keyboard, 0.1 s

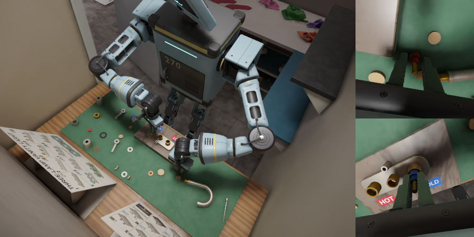R -61 948 605, 0 100 -1, -68 1 74, 11. L 80 1018 425, 0 100 0, 82 0 -58, 26. Base. Camera 1058, 6 81 58, 100 -7 0

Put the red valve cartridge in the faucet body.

R> x11 L> x26
